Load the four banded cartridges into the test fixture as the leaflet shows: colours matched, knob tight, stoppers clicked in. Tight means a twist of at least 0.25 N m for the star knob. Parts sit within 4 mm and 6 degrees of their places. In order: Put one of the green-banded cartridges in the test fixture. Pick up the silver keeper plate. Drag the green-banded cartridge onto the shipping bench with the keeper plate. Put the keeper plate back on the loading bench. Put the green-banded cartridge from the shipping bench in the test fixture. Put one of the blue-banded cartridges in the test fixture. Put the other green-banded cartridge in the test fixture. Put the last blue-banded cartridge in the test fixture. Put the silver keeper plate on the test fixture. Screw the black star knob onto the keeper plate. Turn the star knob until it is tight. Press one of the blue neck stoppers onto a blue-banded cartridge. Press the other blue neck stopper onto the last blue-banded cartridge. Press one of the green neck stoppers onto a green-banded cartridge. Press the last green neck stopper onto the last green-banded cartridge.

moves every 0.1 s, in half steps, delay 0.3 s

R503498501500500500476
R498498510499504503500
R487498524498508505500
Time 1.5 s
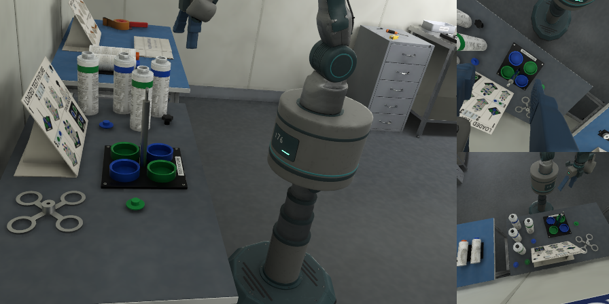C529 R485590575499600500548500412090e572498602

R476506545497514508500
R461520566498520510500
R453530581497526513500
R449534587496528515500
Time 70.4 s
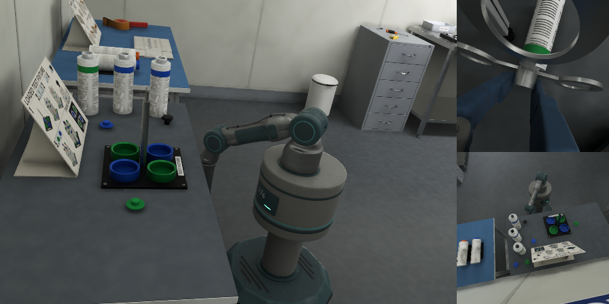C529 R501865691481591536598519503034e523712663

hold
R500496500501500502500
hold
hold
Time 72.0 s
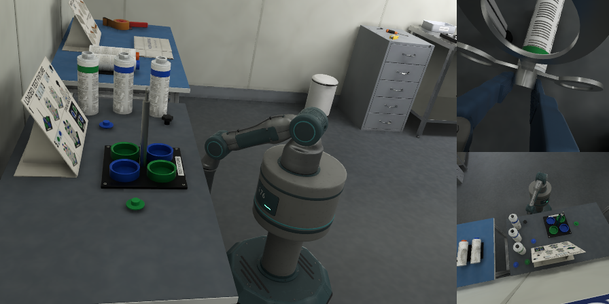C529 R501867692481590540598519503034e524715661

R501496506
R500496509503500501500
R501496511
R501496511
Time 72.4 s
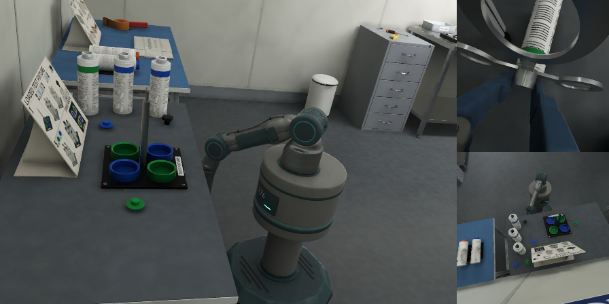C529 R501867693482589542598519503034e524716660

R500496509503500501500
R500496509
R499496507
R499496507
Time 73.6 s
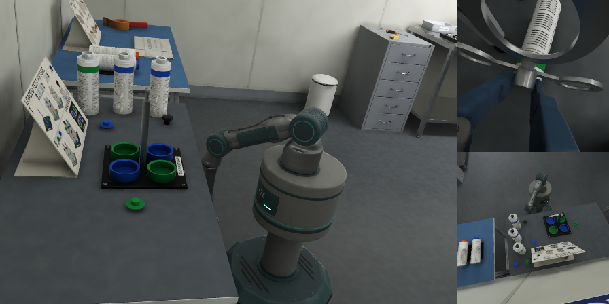C529 R503864698478589540598521506034e526712669

R522456527483496511500
R517460525487498509500
R512468521489498505500
R506480513493498504500
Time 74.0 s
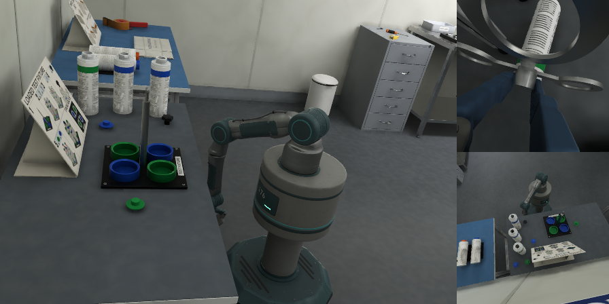C529 R509857703470591529595529509034e532703684

R503490505
hold
hold
R501488506497502504500
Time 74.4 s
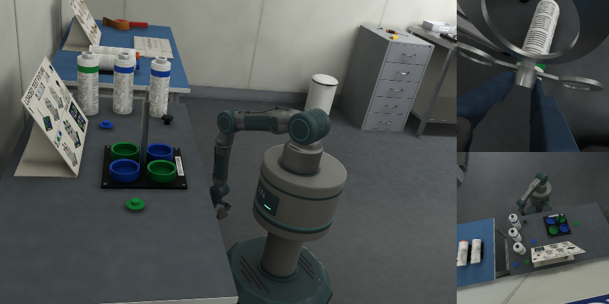C529 R511852707466592521594533508034e535698691

R503482514494502505500
R503476519491502504500
R502472521487504504500
R501470524485506505500
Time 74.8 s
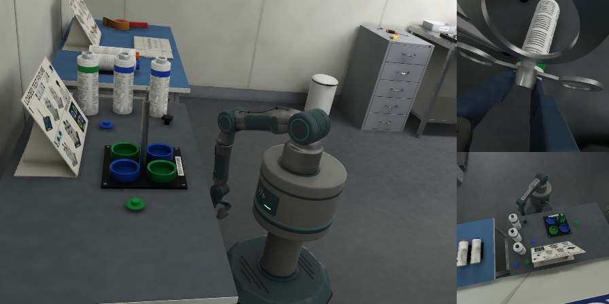C529 R511851708465592520594534507034e537697693

R501468529483506506500
R495466531481508507500
R492464533480510505500
R490464534478512506500
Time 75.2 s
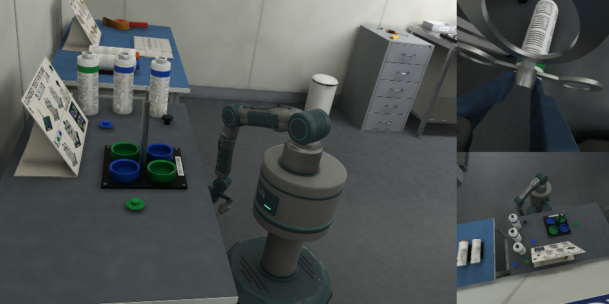C529 R512846712463592511593537500034e542692699

R489464537478514506500
R487464537478518506500
R487466537478518506500
R487470537478518506500
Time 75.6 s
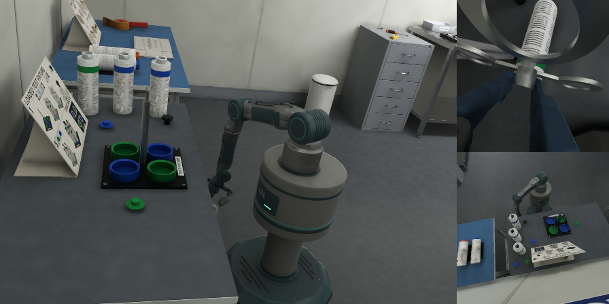C529 R510840719460592500591539487034e547687705

R486470540478518506500
R488472539480518505500
R490476538480518505500
R491480536482520504500
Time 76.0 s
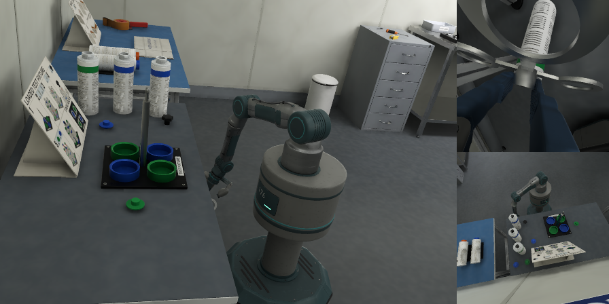C529 R507834727456589490587539469034e552686708

R492482533484520503500
R492482529485518505500
R493484526487518506500
R493488521491516504500
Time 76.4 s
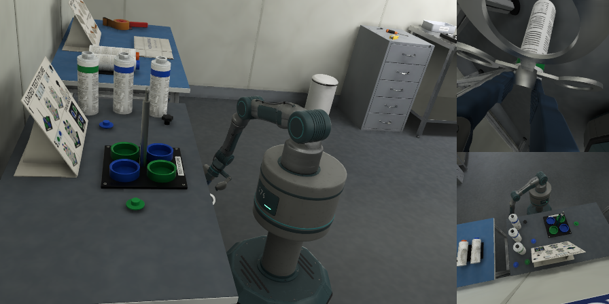C529 R505829735452586483580535452034e556689710

R495490518493512504500
R498492510496506502500
hold
hold
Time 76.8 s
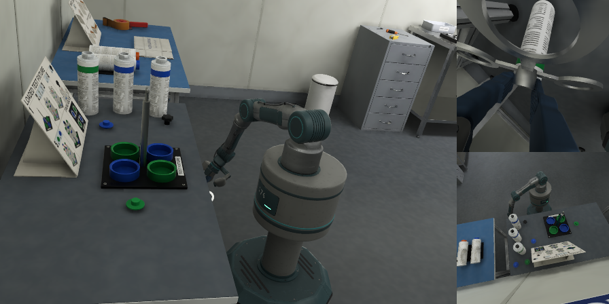C529 R504827740447583481573532440034e559692710

R498492505498504501500
R496490511495508503500
R497490517493510504500
R498490519491512504500
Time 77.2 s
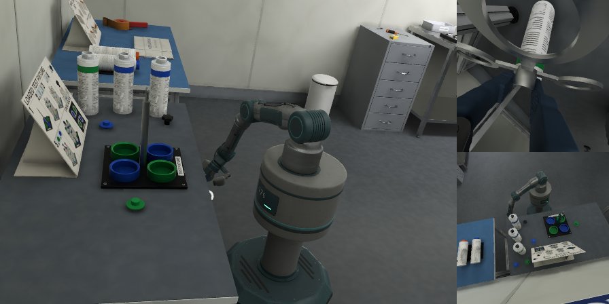C529 R503827741447583481572532438034e559692710

R498488523489516505500
R499490525489518505500
R500490527488520508500
R502490528488520508500
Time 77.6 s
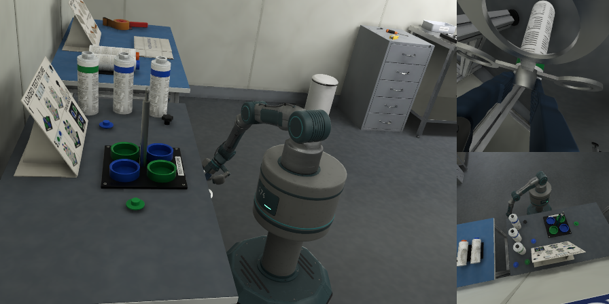C529 R503825745443580480566529430034e562695711

R505492529487522509500
R510492529487524509500
R513496527487524509500
R516496528487524509500
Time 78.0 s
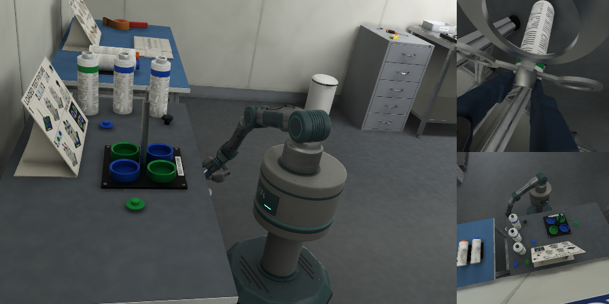C529 R503824751437575481553525419034e566700710

R518498522486526512500
R520498522486526513500
R523500520486524512500
R525500519487524511500
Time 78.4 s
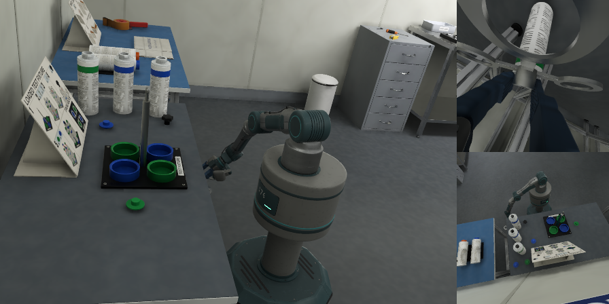C529 R506824757429569485536518409034e572706710

R526502516488522512500
R527502514490522512500
R528504511490520512500
R525502510492518511500
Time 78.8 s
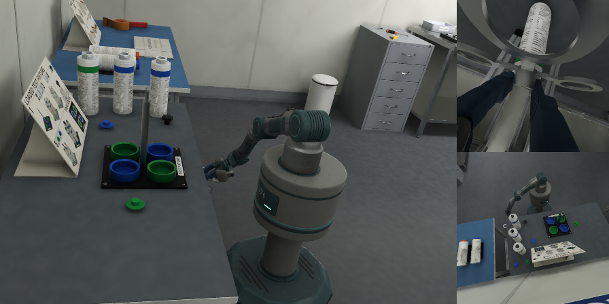C529 R510825762421561493517511402034e579712709

R524504504491516509500
R523502506493514508500
R520502504495512507500
R514500502496510506500
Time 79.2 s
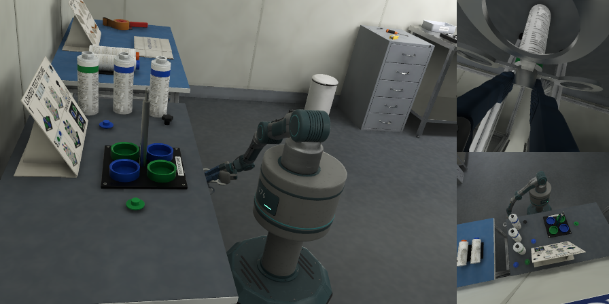C529 R516826764416554500502504400034e584716708

R509498500
hold
hold
hold
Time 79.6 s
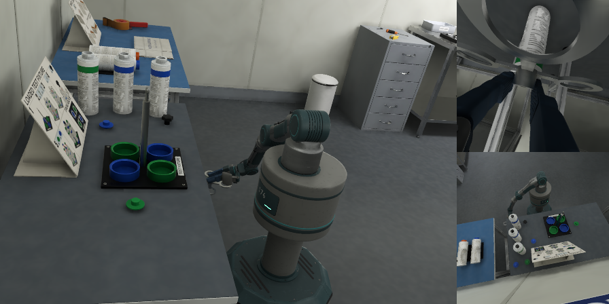C529 R520827765413550505494500400034e586719707

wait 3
R501498497
hold
R501496497499500498500
hold
hold
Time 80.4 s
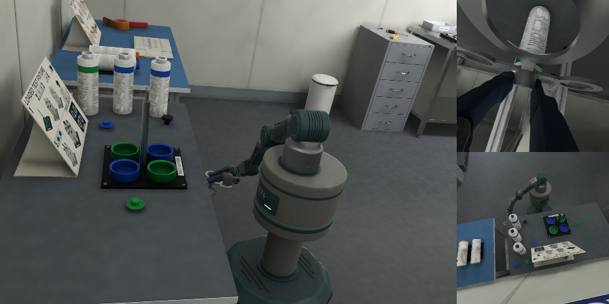C529 R520827765413549505494500400034e587719706

R496496502
R491496504501502497500
R487496504501504497500
R485494505499504498500
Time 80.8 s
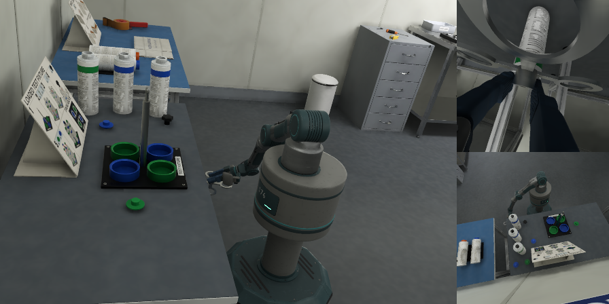C529 R520827765414550505494499400034e586719707

R484494508499504498500
R484492508501502497500
R485494505501502497500
R487494506501504497500
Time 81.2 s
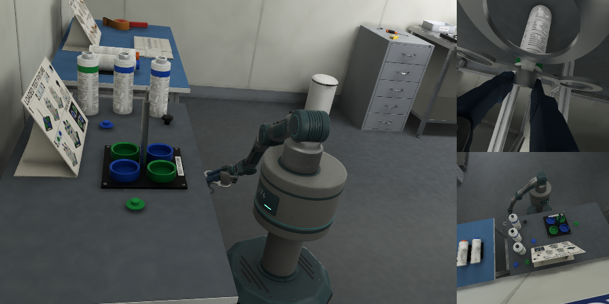C529 R516827767415552507491499400034e584718707

R488494503
R490494503
hold
R500496500
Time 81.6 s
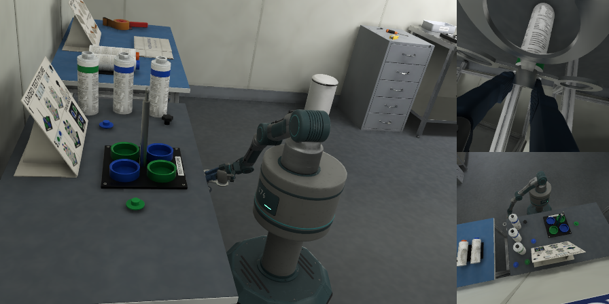C529 R513827768416553509489499401034e582716707

hold
hold
R501490497
R501482497
R501476497
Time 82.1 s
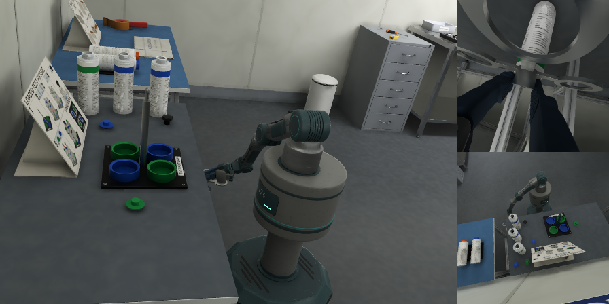C529 R513827768416553509489500401034e581717707

R501476497
R501476497500500500500
R502472499
R503456501
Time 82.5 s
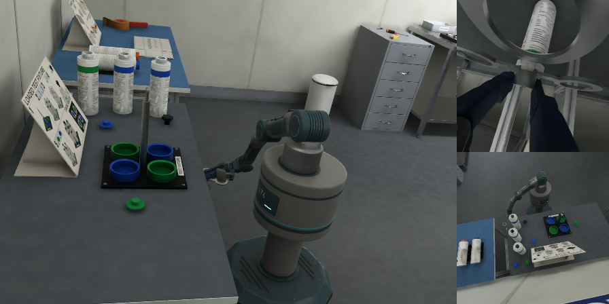C529 R513824768416553509489500401034e580711710

R504440498
R504424500
R506414499
R509410500
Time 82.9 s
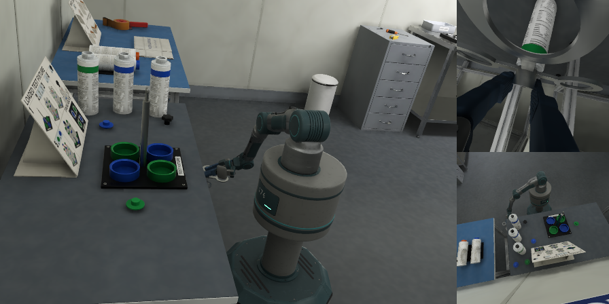C529 R513817768416553510488500401034e579699715

R509416500
R507432501
R504452500
R502472499
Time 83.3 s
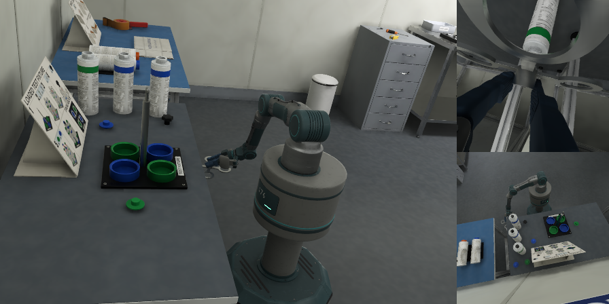C529 R515800768416553510488500401034e579678721

R502488499
hold
hold
R497472508500504500500
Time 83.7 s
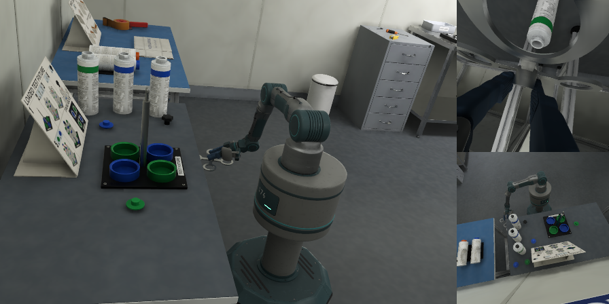C529 R516792768416553509489499401034e580672722

R495446518500510500500
R493426521501514497500
R494418519499516498500
R494402519499518498500
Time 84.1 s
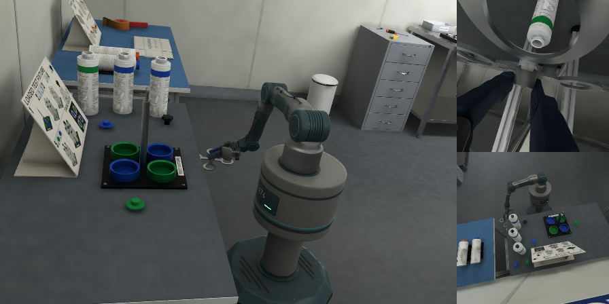C529 R515788770416553511486499401034e579667722

R496390515499518498500
R496384506499520498500
R497384499499520498500
R498386492498520496500
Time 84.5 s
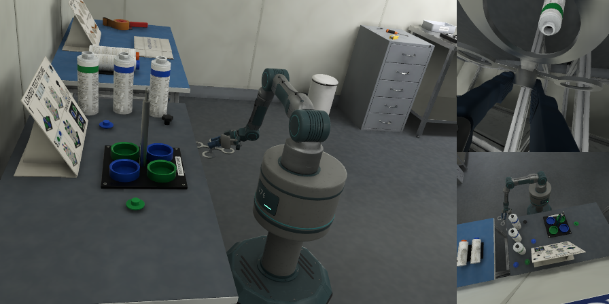C529 R514770774419554522473499404034e577646720

R500386487498520496500
R499386480499520498500
R499388476499520498500
R498390470501520497500
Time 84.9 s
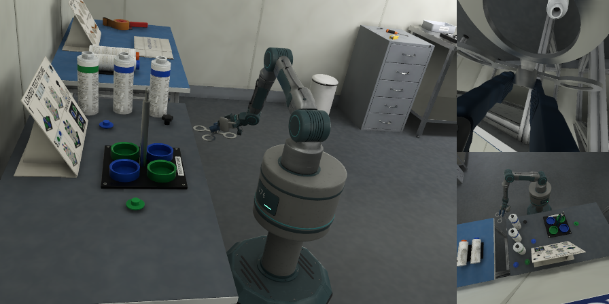C529 R514746774425556534458499409034e575621711

R496392464501518497500
R492392461501516497500
R485394461502516499500
R477396458503514501500
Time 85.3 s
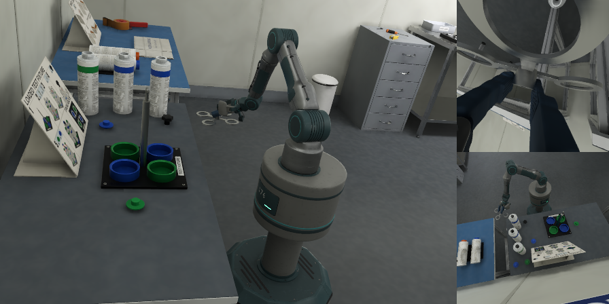C529 R514722768432558545445499417034e574598696

R470402452501512502500
R466408441500510504500
R466418430498508505500
R465430419495506504500
